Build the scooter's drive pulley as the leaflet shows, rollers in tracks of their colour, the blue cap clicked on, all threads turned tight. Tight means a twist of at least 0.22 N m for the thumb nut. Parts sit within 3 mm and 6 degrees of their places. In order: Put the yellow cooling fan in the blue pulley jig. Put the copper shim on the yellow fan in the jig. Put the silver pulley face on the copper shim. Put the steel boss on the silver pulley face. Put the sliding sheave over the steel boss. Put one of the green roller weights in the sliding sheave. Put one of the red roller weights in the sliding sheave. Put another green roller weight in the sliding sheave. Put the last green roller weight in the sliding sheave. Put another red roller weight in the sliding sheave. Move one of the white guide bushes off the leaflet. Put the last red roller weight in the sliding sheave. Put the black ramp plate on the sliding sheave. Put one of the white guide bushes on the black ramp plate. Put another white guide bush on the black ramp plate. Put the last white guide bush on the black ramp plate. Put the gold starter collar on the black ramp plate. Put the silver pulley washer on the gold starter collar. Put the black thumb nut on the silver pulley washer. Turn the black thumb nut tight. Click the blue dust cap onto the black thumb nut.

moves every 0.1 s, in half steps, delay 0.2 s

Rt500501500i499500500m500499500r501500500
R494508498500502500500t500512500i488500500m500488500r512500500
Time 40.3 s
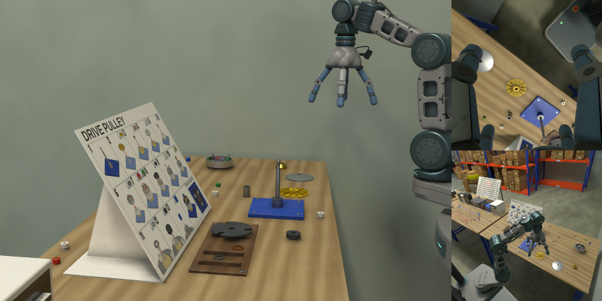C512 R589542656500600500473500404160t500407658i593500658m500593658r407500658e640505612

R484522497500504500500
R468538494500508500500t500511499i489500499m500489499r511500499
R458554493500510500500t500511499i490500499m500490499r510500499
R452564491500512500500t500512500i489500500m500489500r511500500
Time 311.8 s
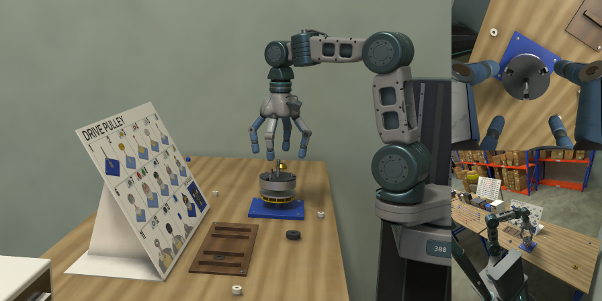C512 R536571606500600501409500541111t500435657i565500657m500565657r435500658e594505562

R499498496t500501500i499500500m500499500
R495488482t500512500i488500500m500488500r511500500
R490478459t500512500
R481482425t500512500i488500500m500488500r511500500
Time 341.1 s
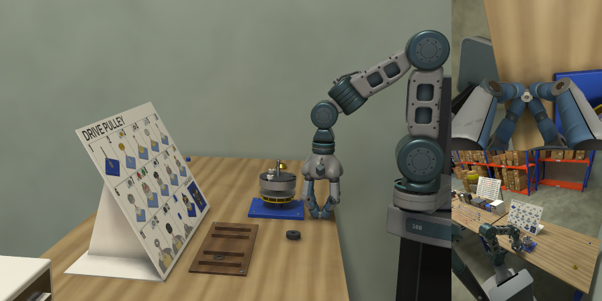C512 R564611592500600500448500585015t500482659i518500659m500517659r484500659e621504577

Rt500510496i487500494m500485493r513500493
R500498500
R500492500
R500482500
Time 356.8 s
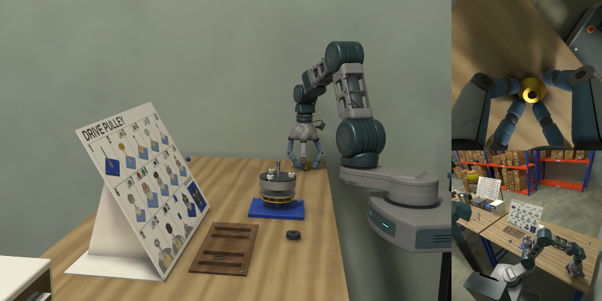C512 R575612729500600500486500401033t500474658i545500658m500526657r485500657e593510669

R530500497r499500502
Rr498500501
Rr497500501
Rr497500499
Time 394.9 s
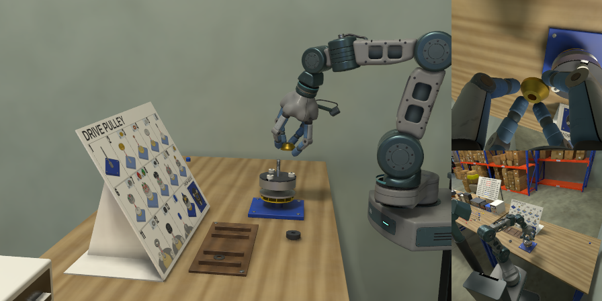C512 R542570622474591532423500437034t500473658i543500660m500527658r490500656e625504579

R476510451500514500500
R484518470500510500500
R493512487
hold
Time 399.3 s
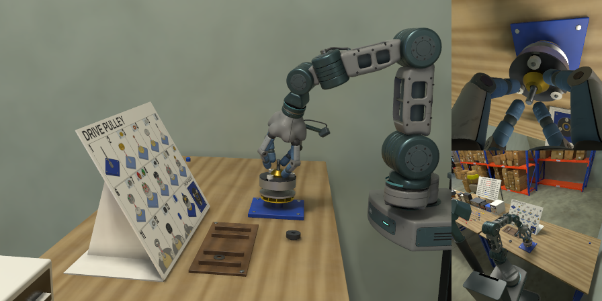C512 R535582609480591536415502447034t500473658i546500659m500527658r482500656e615503579

R499424502r500500501
R500422500
R500458500
Ri500500499
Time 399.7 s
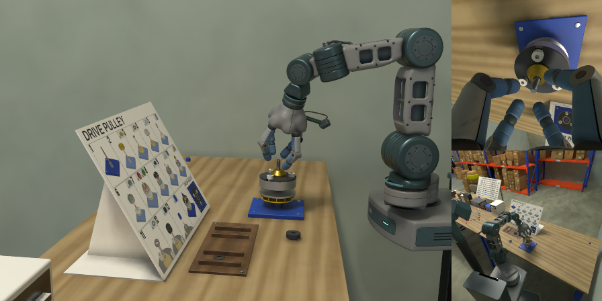C512 R535571609479591536415501447034t500473658i547500658m500527658r482500657e616503579

hold
R500500500
Rt500509500i492500500m500505499r494500500
Rt500512498i495500502m500510501
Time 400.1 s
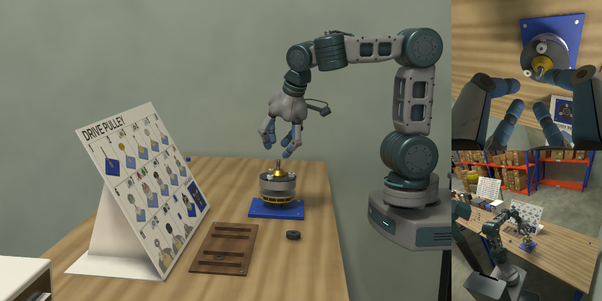C512 R535568609480591536415502447034t500473658i547500657m500527658r482500657e616503579

Rt500520490i495500502m500514503
Rt500521488i494500501m500514503
Rt500520486i492500500m500514502
Rt500517486i492500500m500514502
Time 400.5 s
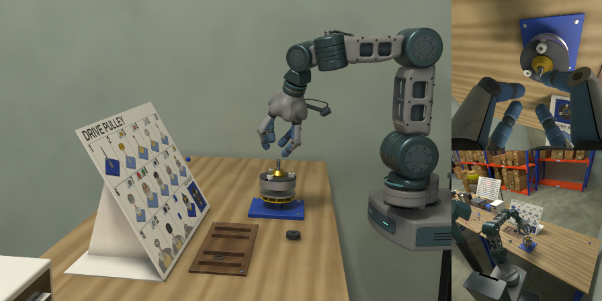C512 R535568609480591536415502447028t500491652i541500659m500537659r476500657e616503579

Rt500515487i491500500m500514501
Rt500513489i491500499m500514500
Rt500512490i491500498m500514499
Rt500511490i494500499m500514499
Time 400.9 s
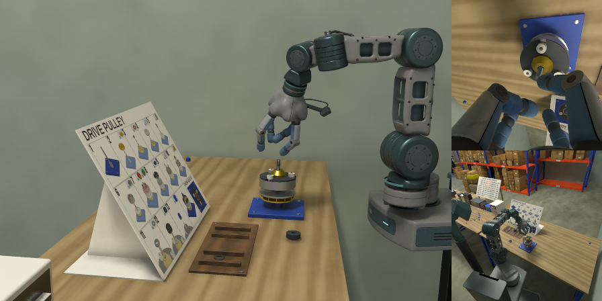C512 R535568609480591536415502447022t500513635i531500659m500554662r476500657e616503579

Rt500509490m500514498
Rt500506494m500514498
Rm500514497
Rm500514497
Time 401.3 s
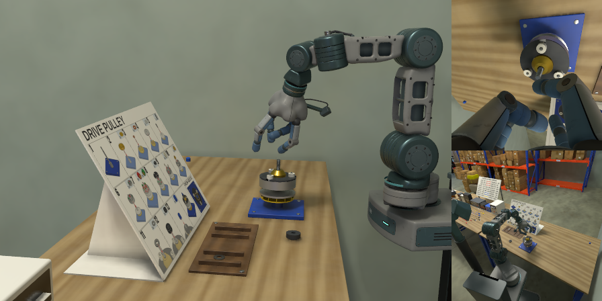C512 R535568609480591536415502447025t500527622i524500658m500570660r476500657e616503579

R495502488498498499500m500514496
R485508466495490496500m500514496
R472514437492482493500m500514495
R461520410488474490500m500512495
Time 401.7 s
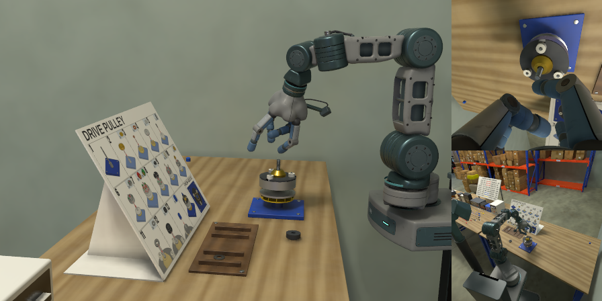C512 R535568607479592535416501446039t500528621i524500658m500587656r476500657e615503579

R454526393485470487500m500510496
R451528388483470486500m500507497
R449528388485470487500m500505498
R452528386486468485500m500505498e436516472
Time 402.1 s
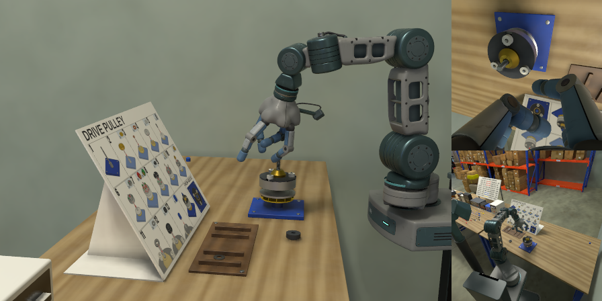C512 R526573587482596523427503432054t500529621i524500658m500601651r476500657e605504577

R452530386488468486500m500504498
R452532386488470486500m500504498
R448534390489470488500m500504498
R448536390488470490500
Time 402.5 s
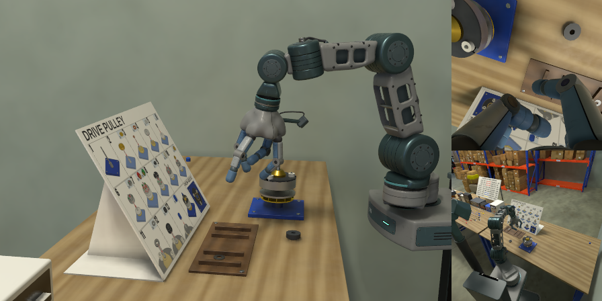C512 R516579564488599512444503417059t500529621i524500658m500606649r476500657e590508571

R451538388490470491500m500503499
R452542391492470491500m500503499
R452548393492468493500m500503499
R453556395493468496500m500504498
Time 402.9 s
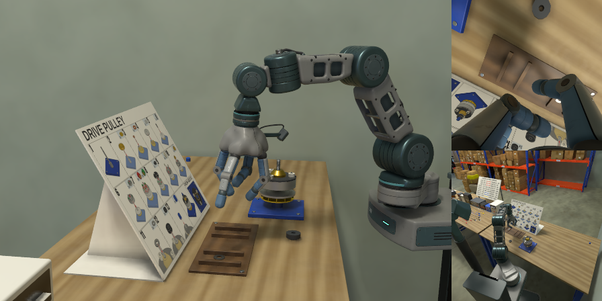C512 R506587540495600505463503407063t500529621i524500658m500611647r476500657e573518563

R460556414495474496500m500504497
R472554443495482496500m500503498
R484538472496490499500
hold
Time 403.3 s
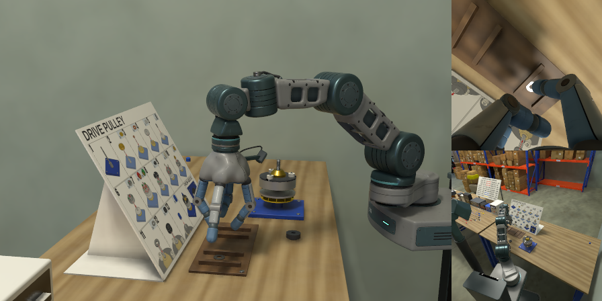C512 R498598521499600501482501402067t500529621i524500658m500615645r476500657e560534556

R499502497497498501500
hold
R497500501
R498500499500500500500
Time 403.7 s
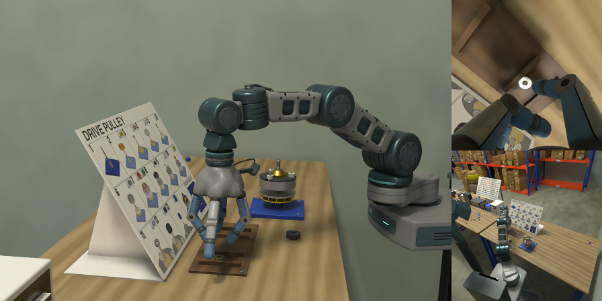C512 R497602519500600500486500401069t500529621i524500658m500616644r476500657e559535556

hold
hold
R501518504
R501536509
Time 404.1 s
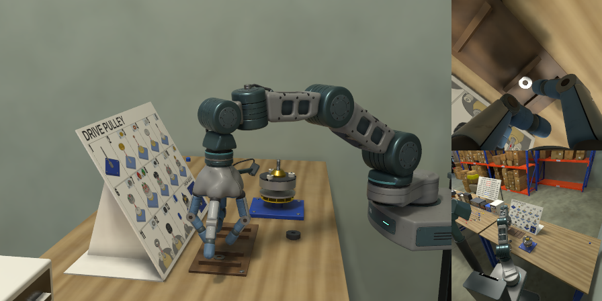C512 R496602518500600500486500401069t500529621i524500658m500616644r476500657e558536556

R500538506
R499526502
R500514500
hold
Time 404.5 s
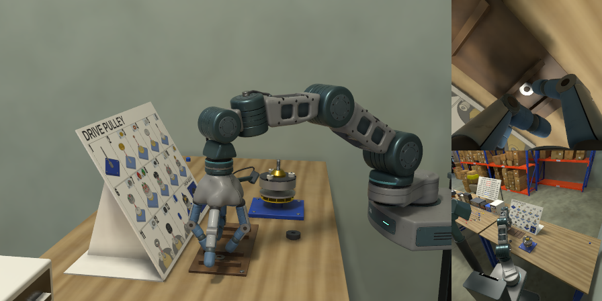C512 R496608520500600500486500401069t500529621i524500658m500616644r476500657e558536556

hold
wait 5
R500502500
R500506500
R500510500
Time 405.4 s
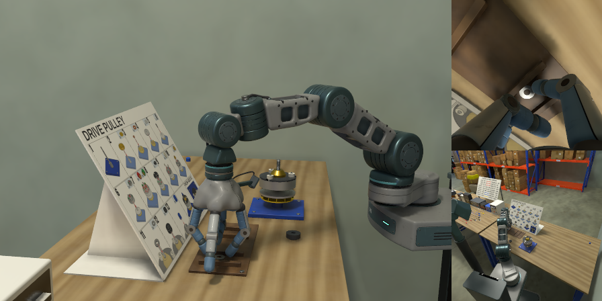C512 R496609520500600500486500401069t500529621i524500658m500616644r476500657e558536556

R500512500
hold
R500500500i501500500
Ri502500500
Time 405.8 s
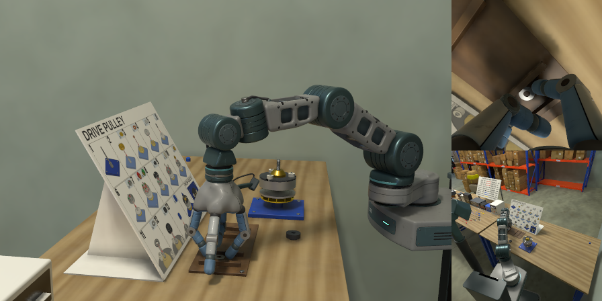C512 R497610519500600500486500401069t500529621i524500657m500616644r476500657e558536556

Rr501500500
Ri502500500
Ri500500501
Ri499500500
Rr500500501
R499502502i499500500r499500500
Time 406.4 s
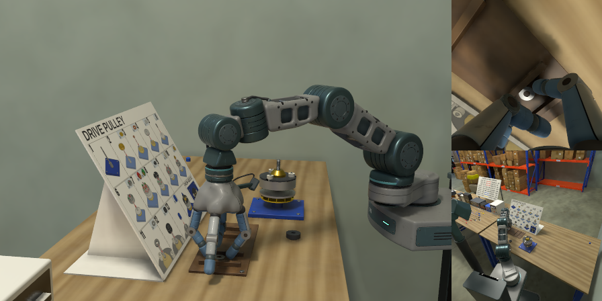C512 R497610520500600500486500401069t500529621i524500657m500616644r476500657e558536556

Ri498500500
R500504500i499500500
hold
Ri501500500
hold
Ri502500501r499500501
Ri502500501
Ri494500501r506500501
hold
R500504500
Rr506500500
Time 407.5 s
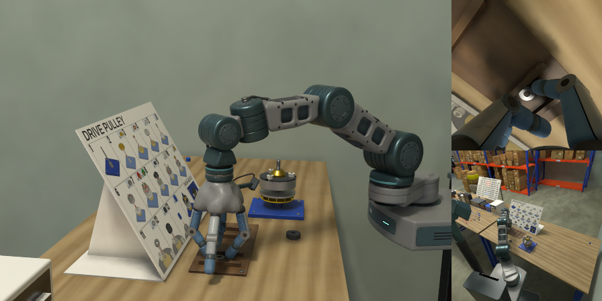C512 R497610520500600500486500401069t500529621i521500658m500616644r479500658e558536556

Rr506500500
Rr506500500
Rr507500499
hold
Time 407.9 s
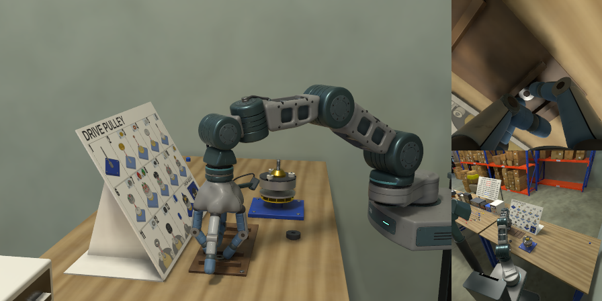C512 R497610520500600500486500401069t500529621i518500658m500616644r486500658e558536556

hold
hold
Rr501500500
hold
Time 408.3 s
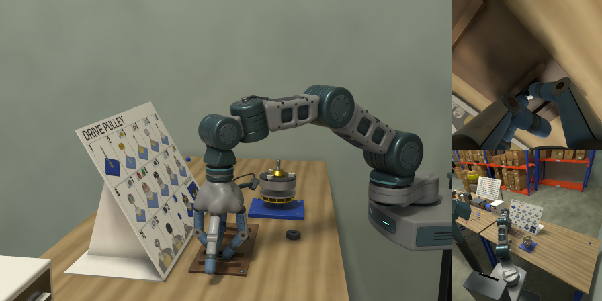C512 R497610519500600500486500401069t500529621i518500658m500616644r491500657e558536556

Rr502500499
Rr503500499
R499502502r504500499
Rr505500499
hold
R500502500r505500498
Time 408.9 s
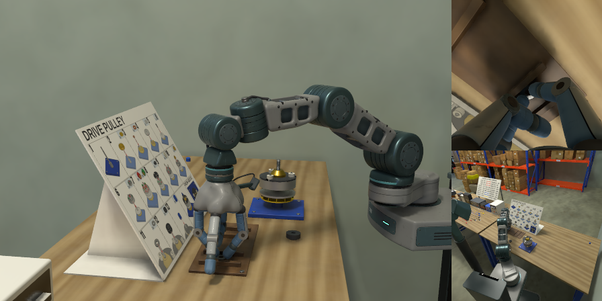C512 R497610520500600500486500401069t500529621i518500658m500616644r492500657e558536556

hold
Ri496500500r505500498
Ri492500498r506500498
hold
Rr507500497
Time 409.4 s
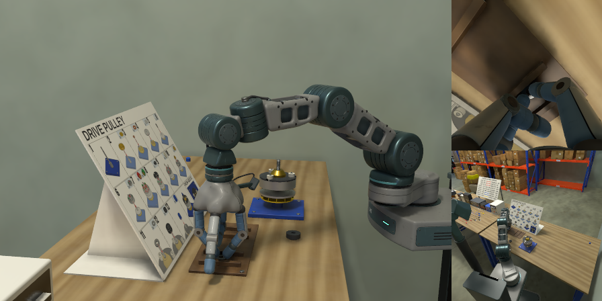C512 R497610520500600500486500401069t500529621i517500658m500616644r493500658e558536556

hold
hold
Rr508500496
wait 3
R500500500
R500496500
R500490500
R498482499
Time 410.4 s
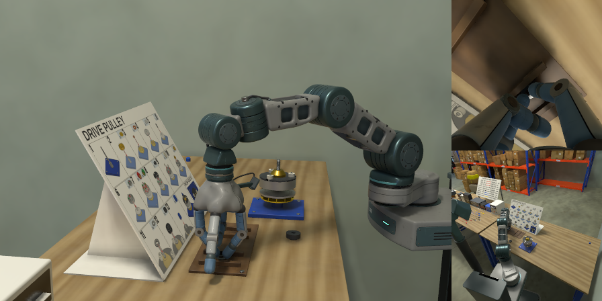C512 R497610520500600500486500401069t500529621i517500659m500616644r493500658e558536556

R498466499
R500456500
R499468502
R499488502
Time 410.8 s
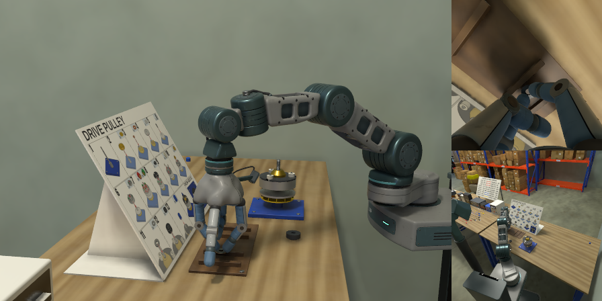C512 R497604519500600500486500401069t500529621i517500659m500616644r494500658e559535556

R500500500
hold
hold
R510490522
R519478546
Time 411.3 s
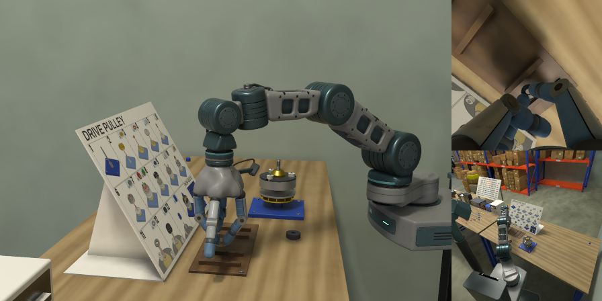C512 R497602520500600500486500401069t500529621i517500659m500616644r494500658e559534556

R531460575
R540452594
R543450603
R545448604
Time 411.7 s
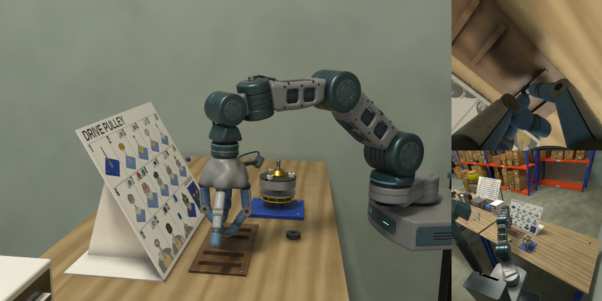C512 R501597531499600500486500401069t500529621i517500659m500616644r494500658e567521564

R545450604e563452547
R546452607e562460544
R546452607e560466544
R544452608e556470541
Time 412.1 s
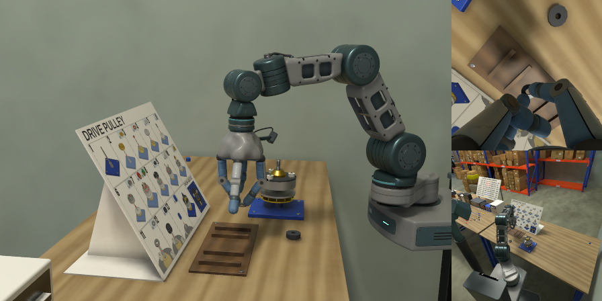C512 R511586552499600499486499401069t500529621i517500659m500616644r494500658e581510575

R544454608
R546456609
R545460610
R545464610
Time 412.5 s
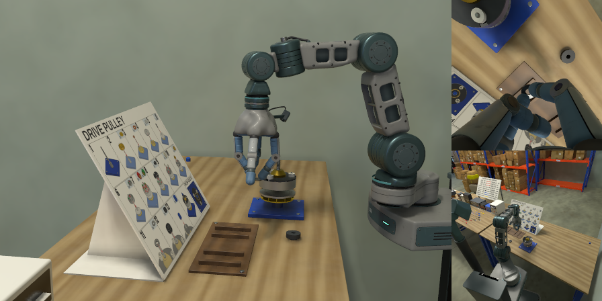C512 R521577574499600499486499401069t500529621i517500659m500616644r494500658e594504583

R547470611
R546480609
R535500584
R521516555
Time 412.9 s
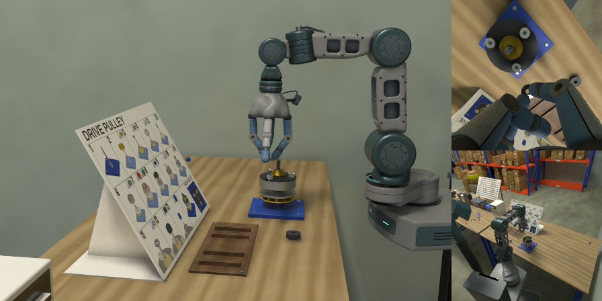C512 R531570597499600500486499401069t500529621i517500659m500616644r494500658e604502588

R509514526
hold
hold
hold
